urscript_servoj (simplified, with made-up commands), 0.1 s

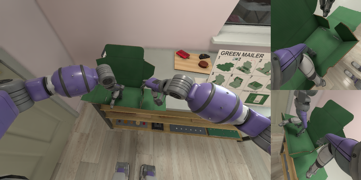R joints 55 41 -64 118 32 -61 31, 422 -40 909, 6 4 -100, 78 63 7, 96, tips 15 -12 123, 24 106 124, 7 107 125, -10 40 66. L joints 69 44 -80 102 54 -74 46, 396 145 842, -46 12 -88, -85 22 47, 96, tips 16 9 123, 23 -102 126, 6 -102 126, -10 -40 66. Torso joints 499. Base. Head 5 55. Camera 115 6 1382, 57 5 -82, 9 -100 0
right: servoj([0.9548, 0.7172, -1.1168, 2.0646, 0.5553, -1.0575, 0.5462])
right: rq_move(0)
right: set_thumb([0.015, -0.012, 0.123])
right: set_index([0.024, 0.106, 0.124])
right: set_middle([0.007, 0.107, 0.125])
right: set_ring([-0.010, 0.040, 0.066])
left: servoj([1.1986, 0.7637, -1.3881, 1.7880, 0.9412, -1.2914, 0.7975])
left: rq_move(1)
left: set_thumb([0.016, 0.009, 0.123])
left: set_index([0.023, -0.102, 0.126])
left: set_middle([0.006, -0.102, 0.126])
left: set_ring([-0.010, -0.040, 0.066])
set_torso([0.499])
set_base([0.000, 0.000, 0.0000])
set_head([0.0943, 0.9660])

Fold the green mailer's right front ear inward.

right: servoj([0.9582, 0.7144, -1.1166, 2.0591, 0.5590, -1.0571, 0.5434])
right: rq_move(2)
left: servoj([1.2029, 0.7347, -1.3874, 1.7142, 0.9725, -1.2863, 0.7532])
left: rq_move(0)
left: set_thumb([0.016, 0.008, 0.123])
left: set_index([0.023, -0.105, 0.124])
left: set_middle([0.006, -0.128, 0.120])
set_base([0.000, 0.000, -0.0001])
set_head([0.0914, 0.9654])
